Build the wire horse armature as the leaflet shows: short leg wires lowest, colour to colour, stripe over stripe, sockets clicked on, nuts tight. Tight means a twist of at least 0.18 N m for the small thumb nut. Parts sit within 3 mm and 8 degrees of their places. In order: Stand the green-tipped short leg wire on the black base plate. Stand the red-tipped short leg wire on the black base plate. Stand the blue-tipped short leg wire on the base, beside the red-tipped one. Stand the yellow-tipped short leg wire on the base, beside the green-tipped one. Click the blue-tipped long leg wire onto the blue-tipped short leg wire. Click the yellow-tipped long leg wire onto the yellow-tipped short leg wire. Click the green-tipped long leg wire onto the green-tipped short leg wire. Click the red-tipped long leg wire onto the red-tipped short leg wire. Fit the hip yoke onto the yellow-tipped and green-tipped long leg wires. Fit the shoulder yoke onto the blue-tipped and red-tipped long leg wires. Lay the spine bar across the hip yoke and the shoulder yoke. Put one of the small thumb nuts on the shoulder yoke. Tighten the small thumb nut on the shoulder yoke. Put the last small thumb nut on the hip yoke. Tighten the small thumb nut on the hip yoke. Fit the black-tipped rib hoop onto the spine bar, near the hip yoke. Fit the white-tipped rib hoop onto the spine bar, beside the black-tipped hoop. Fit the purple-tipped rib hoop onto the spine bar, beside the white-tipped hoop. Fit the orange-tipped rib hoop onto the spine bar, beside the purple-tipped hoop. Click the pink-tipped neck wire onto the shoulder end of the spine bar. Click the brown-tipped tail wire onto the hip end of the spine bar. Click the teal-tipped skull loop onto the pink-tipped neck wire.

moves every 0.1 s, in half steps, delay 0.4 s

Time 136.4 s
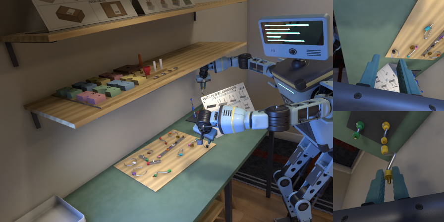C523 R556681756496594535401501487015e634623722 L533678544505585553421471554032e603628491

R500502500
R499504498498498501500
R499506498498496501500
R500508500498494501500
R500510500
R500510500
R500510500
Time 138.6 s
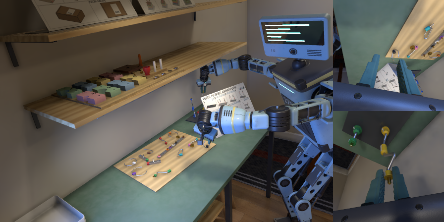C523 R555688755494593535401500484015e634626722 L533679543505585553421471554032e603628491

hold
hold
hold
hold
R502486496 L498506501496500501500
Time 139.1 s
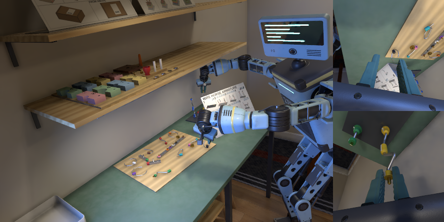C523 R555688756494594535401500484015e634626722 L533678544504585553421471554032e604628491

R504464486 L497514500488498505500
R495456460496504498500 L496524501481496508500
R483462429491510492500 L496532501473494512500
R469478406485516489500 L494540502468492511500
R462496397481520487500 L493540501468492511500
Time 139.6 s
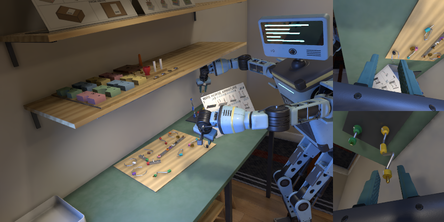C523 R555687755494594535401500484032e634626722 L533679543504586552421471554036e603628491

R460506395480522485500 L494540499466494512500
R460508398480520485500 L494538499466494512500
R464506406484518487500 L496536501468494511500e491482536
R471506420485516489500 L494536499469492513500
R476502439488512492500 L494534499467492514500
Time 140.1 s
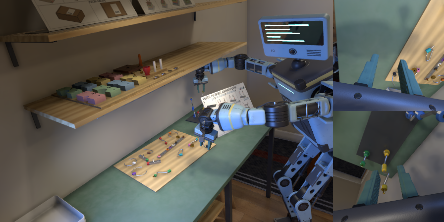C523 R549680733505597524400507496032e625622716 L531689544493596526420479556036e603625493

R484502459493508495500 L496536501466494512500
R490502475496504498500 L496536501468494511500
R497502490 L497534500468494511500
L496534498466494512500e491520552
L494532499467492514500e491532552
